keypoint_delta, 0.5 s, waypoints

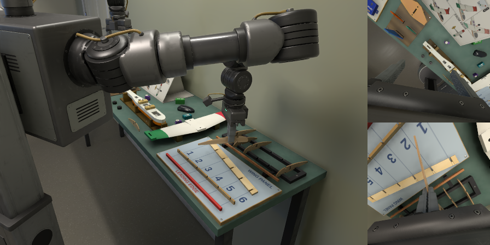R 160 474 794, 0 100 0, -13 0 99, 2. L -293 272 1291, 0 100 0, 88 0 -47, 110. Base. Camera 548, 0 46 89, 100 0 0

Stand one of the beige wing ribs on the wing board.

R458499503512501515485501483 L500500500 B500500500
